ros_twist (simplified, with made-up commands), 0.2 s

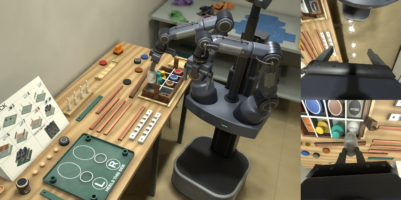R 223 -424 183, 8 -23 -97, 94 35 -1, 29. L 371 -72 321, 0 0 -100, 0 100 0, 110. Base. Camera 1496 424 1175, -65 -43 -63, -59 81 5

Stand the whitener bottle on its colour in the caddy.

right_twist: {linear: {x: 0.028, y: 0.080, z: -0.073}, angular: {x: 0.00, y: 0.00, z: 0.00}}
right_gripper: {position: 0.000}
left_twist: {linear: {x: 0.000, y: 0.003, z: 0.000}, angular: {x: 0.00, y: 0.00, z: 0.00}}
left_gripper: {position: 0.110}
cmd_vel: {linear: {x: 0.000, y: 0.000}, angular: {z: 0.00}}
